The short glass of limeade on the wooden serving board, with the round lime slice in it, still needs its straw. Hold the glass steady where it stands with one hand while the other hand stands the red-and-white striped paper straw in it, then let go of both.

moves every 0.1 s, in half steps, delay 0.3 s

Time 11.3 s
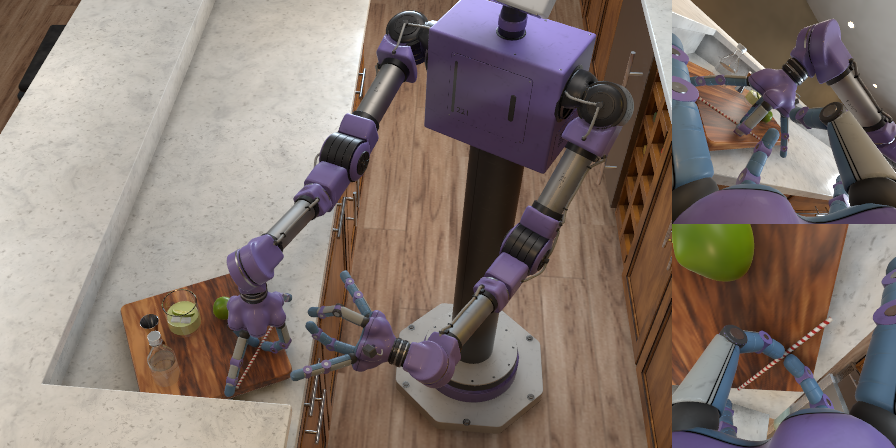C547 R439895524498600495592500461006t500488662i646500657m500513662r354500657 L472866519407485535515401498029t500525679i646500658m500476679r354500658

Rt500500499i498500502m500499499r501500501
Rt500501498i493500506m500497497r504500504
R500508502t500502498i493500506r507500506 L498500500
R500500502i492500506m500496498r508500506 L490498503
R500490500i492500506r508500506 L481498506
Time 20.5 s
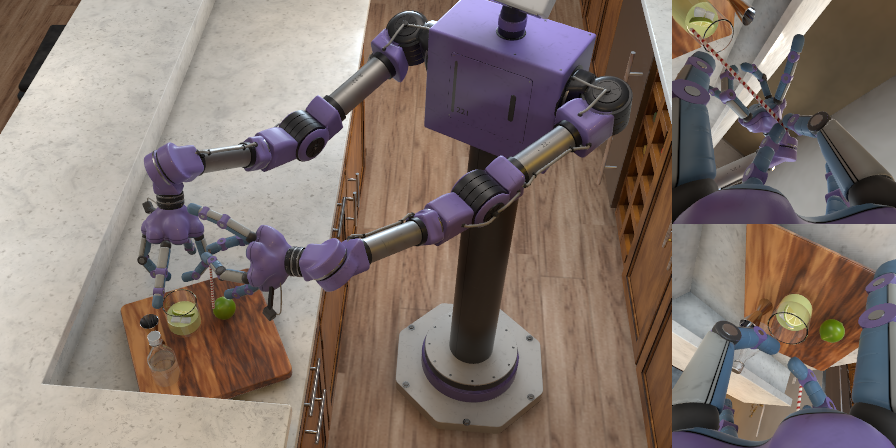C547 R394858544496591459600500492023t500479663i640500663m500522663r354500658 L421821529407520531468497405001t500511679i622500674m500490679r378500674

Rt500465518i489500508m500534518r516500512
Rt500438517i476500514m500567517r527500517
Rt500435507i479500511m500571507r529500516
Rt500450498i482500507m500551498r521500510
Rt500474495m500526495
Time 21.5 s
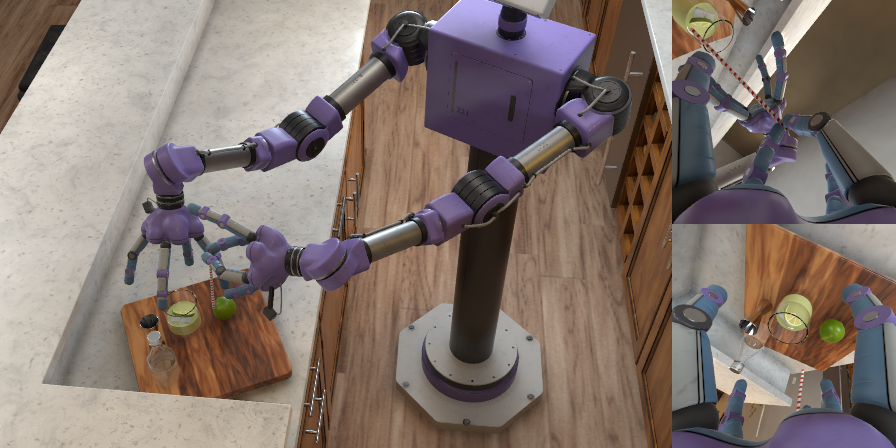C547 R394858544496591459600500492195t500390679i610500679m500609679r390500679 L421821529407520531468497405001t500511679i622500674m500490679r378500674

R500512496t500508500i489500500m500490500r511500500
R500512498t500505500i489500500m500489500r511500500
R502512498t500504500i489500500m500489500r511500500
R502512496t500505500i489500500m500489500r511500500
R501512494t500507500i489500500m500489500r511500500
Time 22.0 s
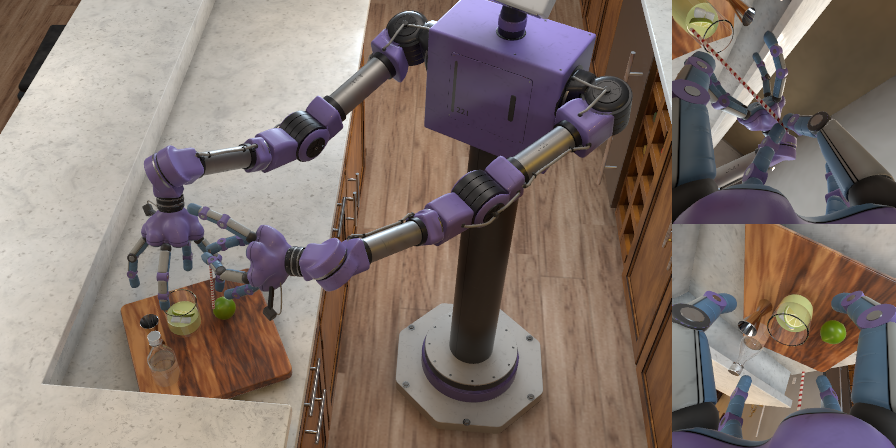C547 R394860544497591459600500492172t500405679i596500679m500596679r404500679 L421821529407520531468497405001t500511679i622500674m500490679r378500674

R499512494t500508500i489500500m500489500r511500500
R499510494t500509500i489500500m500489500r511500500
R497508494t500509500i489500500m500489500r512500500
R497506494t500509500i488500500m500488500r512500500
R497506494t500509500i495500500m500495500r505500500
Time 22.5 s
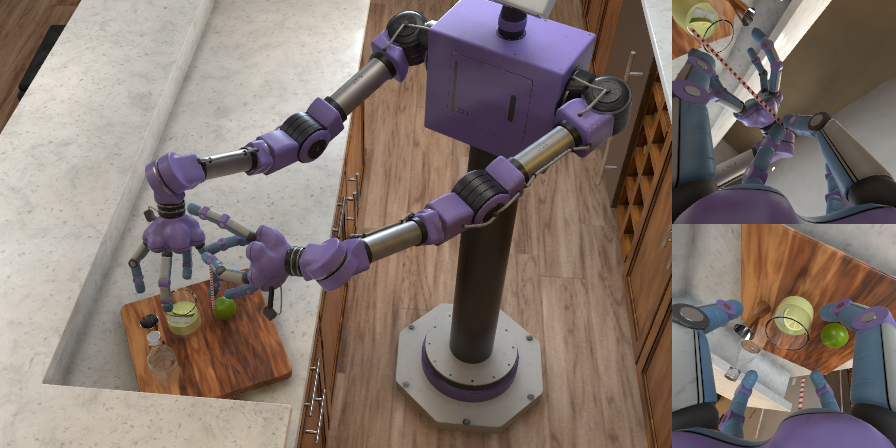C547 R394863542497591459600500492141t500416679i577500679m500577679r423500679 L421821529407520531468497405001t500511679i622500674m500490679r378500674

R500506496t500508500i495500500m500495500r505500500
R500506496t500511500
Rt500502500i494500499m500494499r506500499
Rt500503500i498500500m500498500r501500500
Rt500503499i496500499m500496499r503500499
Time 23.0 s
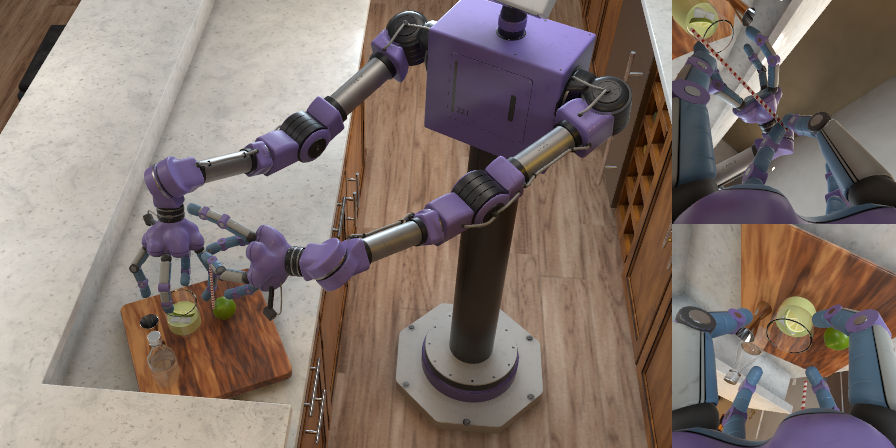C547 R393865541497591459600500492115t500430679i565500679m500565679r436500679 L421821529407520531468497405001t500511679i622500674m500490679r378500674

Rt500507499i493500499m500493499r507500499
R500502500t500502500i501500500m500501500r499500500
R500510500r496500501
R500518502502500500500
R500526502
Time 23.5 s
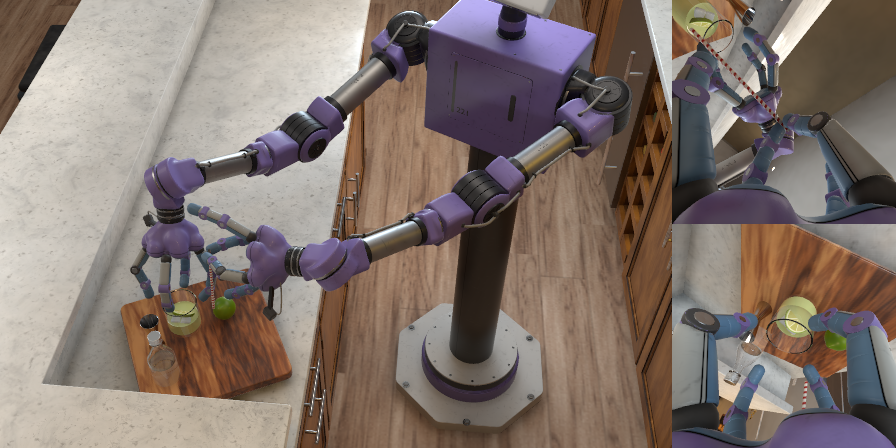C547 R393865541497591459600500492102t500437678i559500678m500559678r441500678 L421821529407520531468497405001t500511679i622500674m500490679r378500674

R500530500i501500500m500501500
R500534500
R500534500
R500532500
R500528500
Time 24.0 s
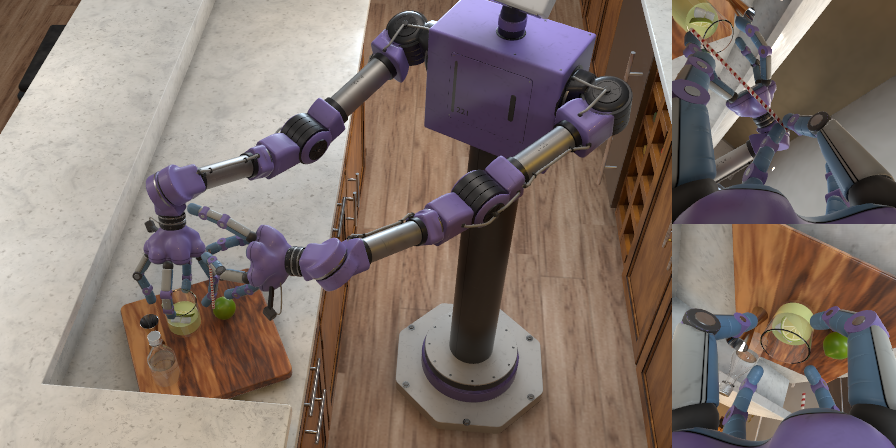C547 R393872541497592460600500492105t500437679i562500679m500562679r437500679 L421821529407520531468497405001t500511679i622500674m500490679r378500674

R500522500
R500516500
R500510498
hold
R500500500
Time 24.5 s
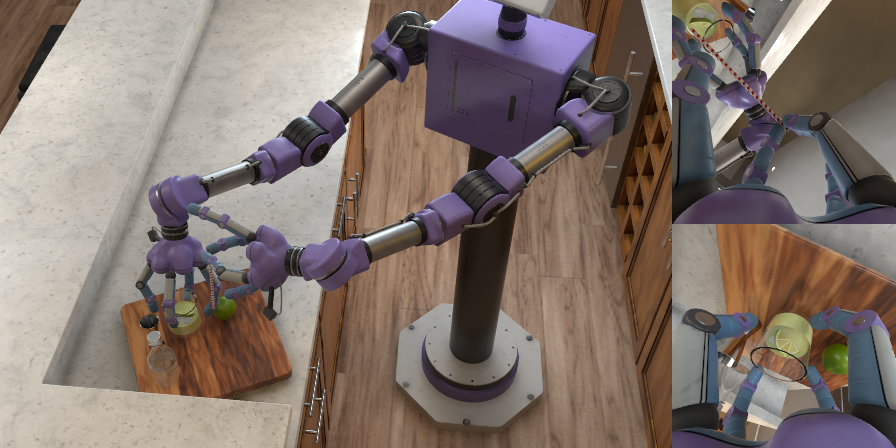C547 R393879541497592460600500492105t500437679i562500679m500562679r437500679 L421821529407520531468497405001t500511679i622500674m500490679r378500674

Rt500505500i495500500m500495500r505500500
hold
Rt500505500i495500500m500495500r505500500
Rt500505500i495500500m500495500r506500500
Rt500505500i495500500m500495500r506500500
Rt500505500i495500500m500495500r506500500
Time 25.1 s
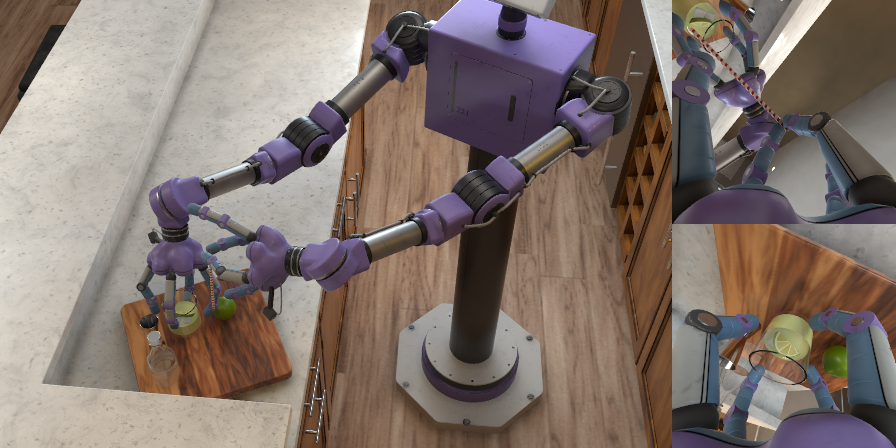C547 R393880541497592460600500492099t500441679i559500679m500559679r441500679 L421821529407520531468497405001t500511679i622500674m500490679r378500674

Rt500505500i495500500m500495500r506500500
Rt500505500i495500500m500495500r501500500
Rt500505500i495500500m500495500
Rt500505500i495500500m500495500r500500499
Rt500505500i501500500m500499500
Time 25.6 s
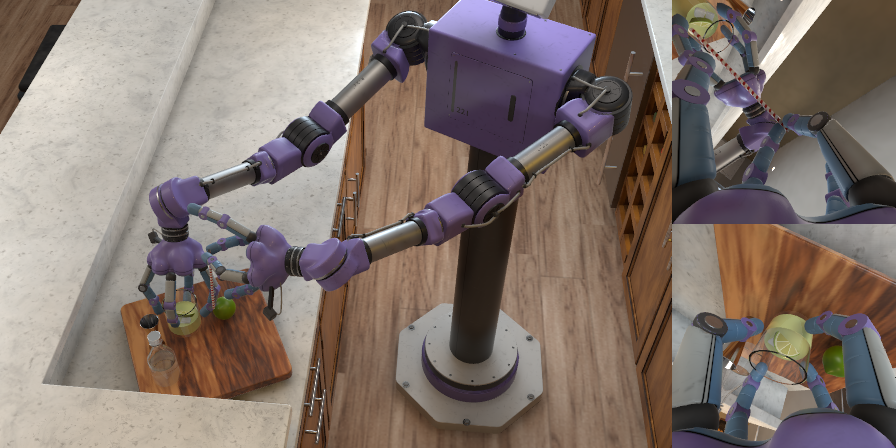C547 R393880541497592460600500492084t500449679i552500679m500552679r447500679 L421821529407520531468497405001t500511679i622500674m500490679r378500674

Rt500502499i497500499m500497499r505500499
Rt500505498i491500498m500492498r511500498
Rt500508497i487500496m500487496r515500496
Rt500509497i486500496m500487496r515500496
Ri487500496
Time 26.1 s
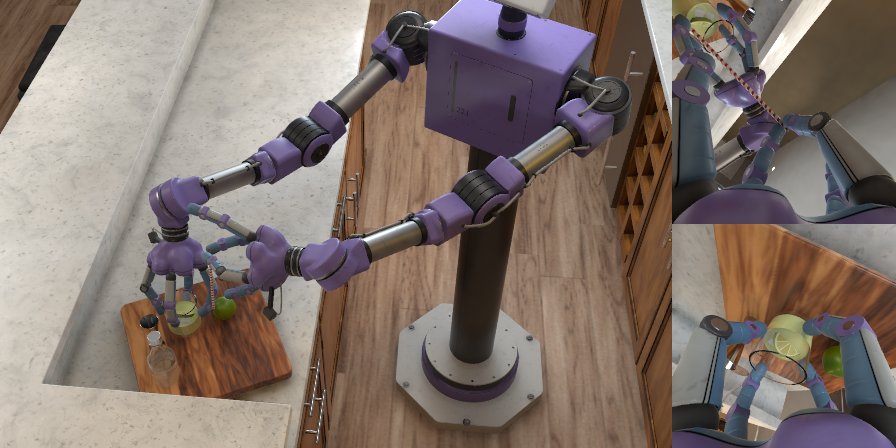C547 R393880541497592460600500492075t500454679i549500679m500549679r446500679 L421821529407520531468497405001t500511679i622500674m500490679r378500674

hold
hold
R507500495 L498500500
R515500490498496500500 L496502500502498500500
R524500485498488500500 L496504500
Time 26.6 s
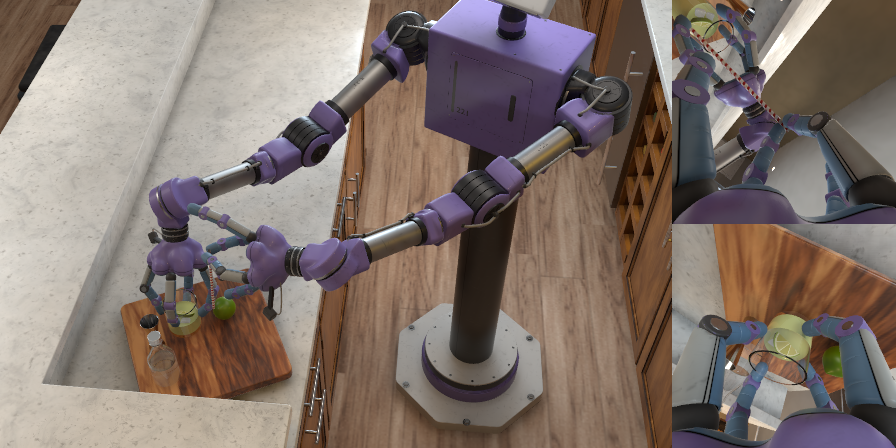C547 R393880541497592460600500492073t500454678i548500679m500547679r448500679 L421821529407520531468497405001t500511679i622500674m500490679r378500674

R530500480500480500500 L496504500
R532500478500476498500 L496504500500498502500
R530500478500476498500 L496504500
R526500483498480500500 L494504501502498500500
R524500483498484500500 L496502498502498500500t500494497m501507496
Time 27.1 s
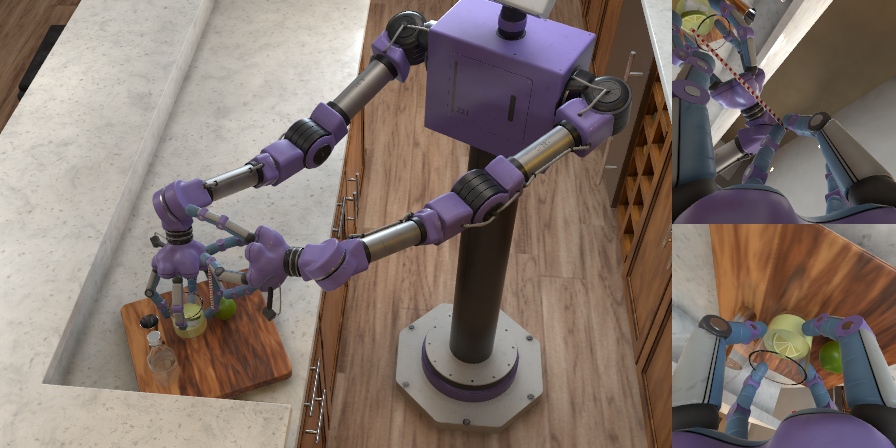C547 R398880538500592460600500500073t500454678i548500679m500547678r448500679 L420821529407520530469498405001t500511679i622500674m500490679r378500674

R519500488 L498502500
R515500490500496498500 L498502500
R509500495 L498502500500498500500
hold
R500500498498500500500
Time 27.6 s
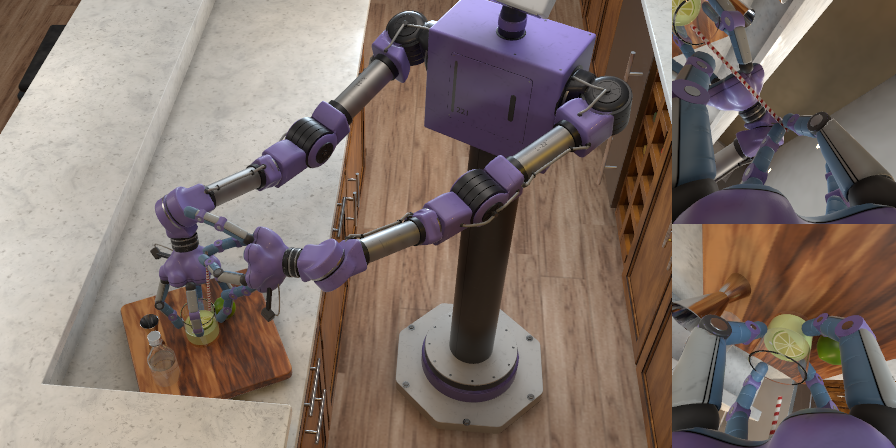C547 R405880533507592460599500517073t500454678i548500678m500547678r448500679 L419822529406519529471498404001t500510679i622500674m500490679r378500674

hold
R500500500
hold
hold
R504500498
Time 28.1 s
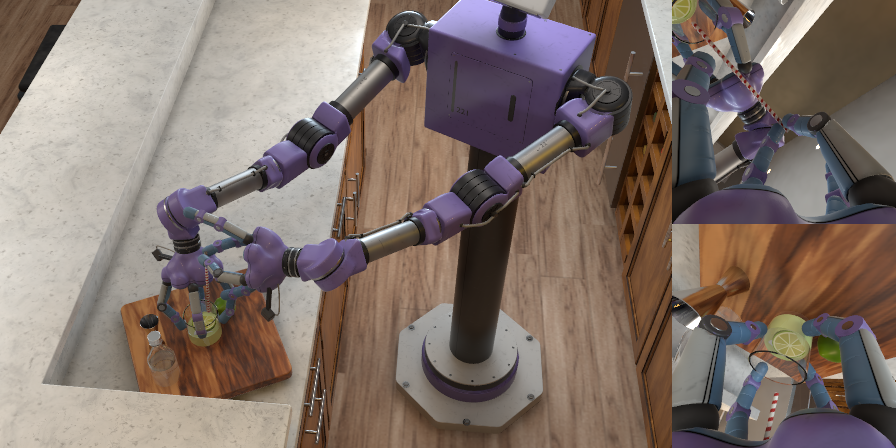C547 R406880533507592460598500518073t500454678i548500678m500547678r448500679 L419822529406519528471498404001t500510679i622500674m501490679r378500674

R507500495
hold
hold
Lm499508495
hold
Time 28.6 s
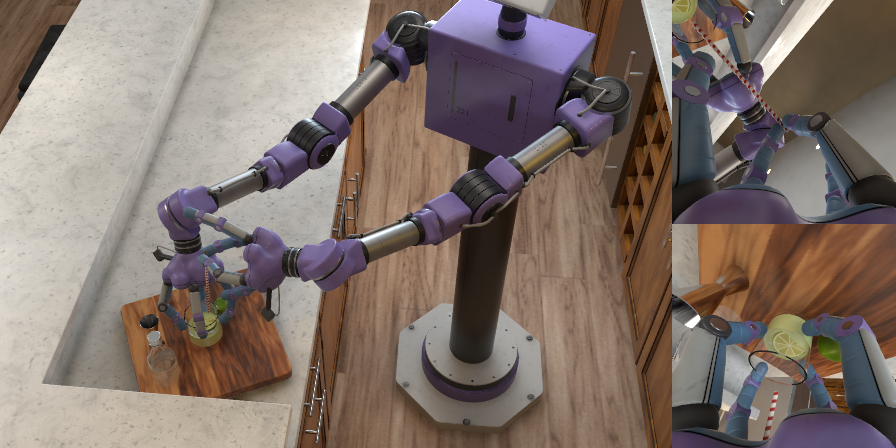C547 R407880532507592460598500518073t500454678i548500678m500547678r448500679 L419822529406519528471498404001t500510679i622500674m501490679r378500674

L500500500502500500500
L504504498506500499500
L505510493510502499500
L504520496
R500500500 L500526498502500498500
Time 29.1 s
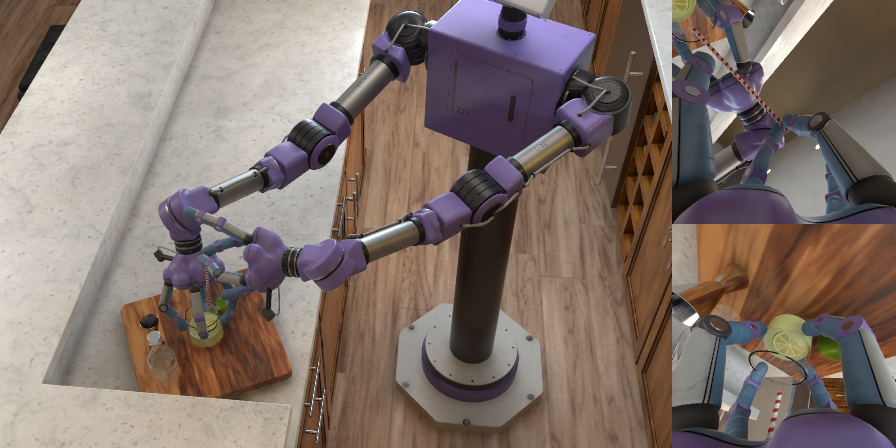C547 R407880532507592460598500518073t500454678i548500678m500547678r448500679 L419822529406519528471499404001t500510679i622500674m500490679r378500674

L498530502499500494500
L498530502497500492500
L498528502497500492500
L498528502499500494500
L498526500500500496500
